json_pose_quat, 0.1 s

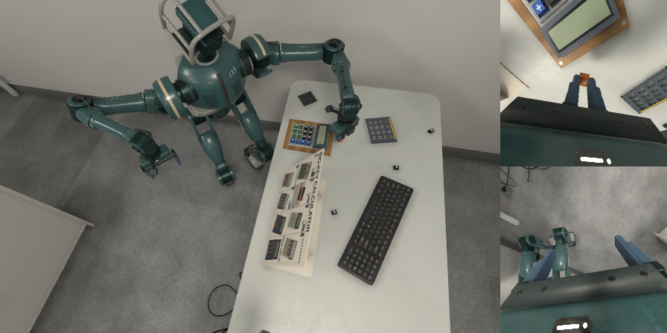R 277 -365 186, 0 0 -100, 0 -100 0, 110. L 496 363 88, 1 1 -100, -4 100 1, 15. Base. Camera 942 -200 1134, -45 13 -88, 48 87 -12
{"right": {"position": [0.277, -0.365, 0.186], "rotation": [0.001, -1.000, 0.000, 0.000], "gripper": 0.110}, "left": {"position": [0.496, 0.363, 0.088], "rotation": [0.005, -0.018, 1.000, 0.003], "gripper": 0.015}, "base": [0.000, 0.000, 0.000]}

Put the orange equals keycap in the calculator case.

{"right": {"rotation": [0.000, -1.000, 0.000, -0.001]}, "left": {"position": [0.446, 0.318, 0.093], "rotation": [0.000, 0.095, 0.995, 0.000], "gripper": 0.012}}
